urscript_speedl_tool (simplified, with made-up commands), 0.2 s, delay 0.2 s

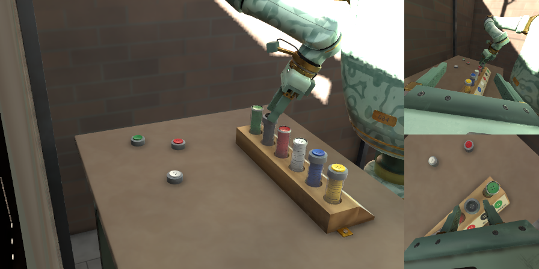R 181 428 943, -44 90 6, 13 0 99, 52. L 382 293 604, -72 7 69, 69 10 72, 110. Base. Camera 562, 1 46 89, 100 -2 0

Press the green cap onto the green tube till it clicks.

right: speedl(in_tool([0.027, -0.002, -0.054, 0.00, 0.00, 0.00]), a=5)
right: rq_move(135)
left: speedl(in_tool([0.000, 0.000, 0.000, 0.00, 0.00, 0.00]), a=5)
left: rq_move(0)
set_base([0.000, 0.000, 0.00])
